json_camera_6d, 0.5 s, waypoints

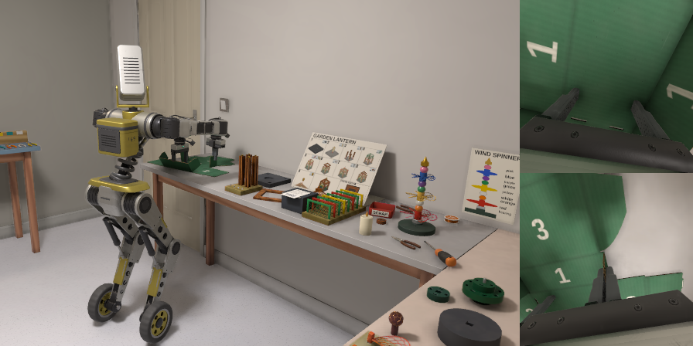R -270 -89 2604, -9 95 29, 83 23 -51, 2. L -477 -56 2605, -3 97 25, -51 20 -84, 94. Base. Camera 620, 4 -97 -25
{"right": {"position": [-0.270, -0.089, 2.604], "rotation": [0.550, -0.193, 0.813, 0.831, 0.231, -0.507], "gripper": 0.002}, "left": {"position": [-0.477, -0.056, 2.605], "rotation": [0.859, 0.151, -0.489, -0.511, 0.196, -0.837], "gripper": 0.094}, "base": [0.000, 0.000, 0.000]}

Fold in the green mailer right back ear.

{"right": {"position": [-0.277, -0.094, 2.593], "rotation": [0.552, -0.265, 0.791, 0.832, 0.230, -0.504], "gripper": 0.005}, "left": {"position": [-0.480, -0.038, 2.609], "rotation": [0.850, 0.156, -0.503, -0.525, 0.193, -0.829], "gripper": 0.094}, "base": [0.000, 0.000, 0.000]}
